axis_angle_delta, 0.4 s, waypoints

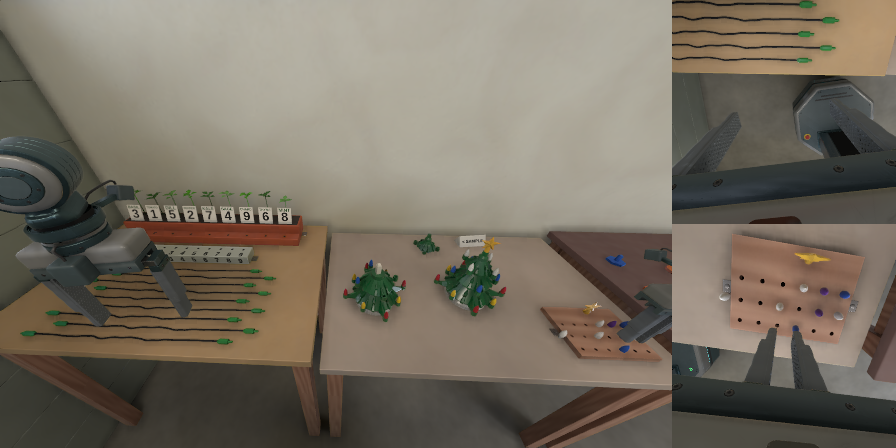R 341 -775 827, 0 1 -100, -16 -99 -1, 22. L 416 300 1014, 0 0 -100, 0 -100 0, 128. Base. Camera 140 -12 1372, 81 -10 -58, -12 -99 0

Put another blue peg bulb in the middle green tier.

right position: -0.6 -2.2 -5.1; rotation: -0.98 -0.20 -0.03 0.7
left position: 0.0 0.0 0.0
base: 0.0 0.0 0.0
